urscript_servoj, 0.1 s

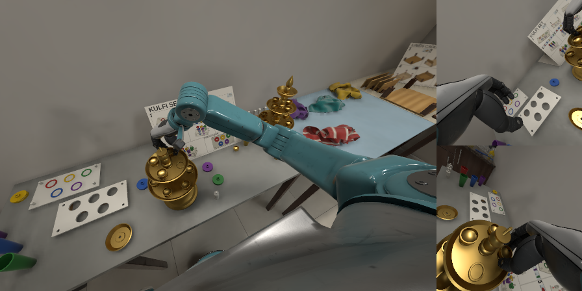R joints 57 21 -51 111 47 -87 21, 461 -21 239, 0 0 -100, 71 70 0, 23, tips 15 29 124, 24 67 126, 7 66 125. L joints 93 88 -73 127 81 -70 30, 407 354 337, 0 0 -100, -98 20 0, 42, tips 15 -18 124, 24 -75 126, 6 -75 125. Torso joints 383. Base. Head -26 49. Camera 114 -34 617, 59 -28 -75, -43 -90 0
servoj([0.9928, 0.3602, -0.8839, 1.9328, 0.8145, -1.5185, 0.3682]) # right
rq_move(195) # right
set_thumb([0.015, 0.029, 0.124]) # right
set_index([0.024, 0.067, 0.126]) # right
set_middle([0.007, 0.066, 0.125]) # right
servoj([1.6148, 1.5441, -1.2792, 2.2230, 1.4215, -1.2131, 0.5203]) # left
rq_move(144) # left
set_thumb([0.015, -0.018, 0.124]) # left
set_index([0.024, -0.075, 0.126]) # left
set_middle([0.006, -0.075, 0.125]) # left
set_torso([0.383])
set_base([0.000, 0.000, 0.0000])
set_head([-0.4455, 0.8528])

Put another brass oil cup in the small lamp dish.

rq_move(233) # right
set_thumb([0.015, 0.034, 0.123]) # right
set_index([0.023, 0.064, 0.125]) # right
set_middle([0.007, 0.064, 0.124]) # right
set_thumb([0.015, -0.019, 0.124]) # left
set_head([-0.4438, 0.8528])
